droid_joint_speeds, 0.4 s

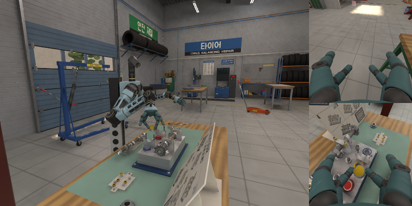R joints -32 41 56 132 14 -107 149, 259 -630 181, 7 -73 -68, -99 -10 1, 112, tips 19 -66 131, 19 66 131, -19 18 130, -19 -23 134. L joints 13 50 -13 113 34 -48 112, 606 296 145, 87 -15 -47, -17 -99 0, 112, tips 19 66 131, 19 -66 131, -19 -28 131, -19 29 131. Torso joints 678. Base. Camera 296 -1506 463, -2 99 -17, 100 2 -1

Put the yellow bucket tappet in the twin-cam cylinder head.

[-0.04, -0.06, -0.09, 0.00, -0.06, 0.10, 0.05, 0.00, 0.000, 0.000, 0.000, 0.000, 0.000, 0.000, 0.000, 0.000, 0.000, 0.000, 0.000, 0.000, 0.00, 0.00, 0.00, 0.00, 0.00, 0.00, 0.00, 0.00, 0.000, 0.000, 0.000, 0.000, 0.000, 0.000, 0.000, 0.000, 0.000, 0.000, 0.000, 0.000, -0.001, 0.000, 0.000, 0.000]
